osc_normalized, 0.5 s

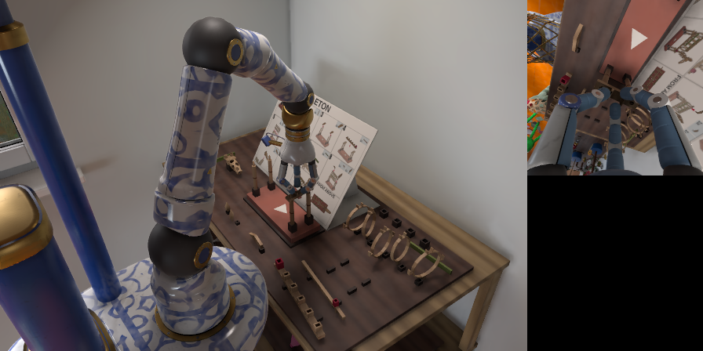R 451 128 178, -2 -1 -100, 98 -17 -2, 18, tips 0 -17 146, 15 8 146, -15 9 146. Base. Camera -136 -531 833, 48 66 -57, 78 -62 -6

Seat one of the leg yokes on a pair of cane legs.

[0.133, -0.027, 0.036, 0.023, 0.064, 0.046, 0.58, 0.000, -0.025, 0.000, 0.019, 0.006, 0.000, -0.019, 0.013, 0.000, 0.000, 0.000, 0.000]
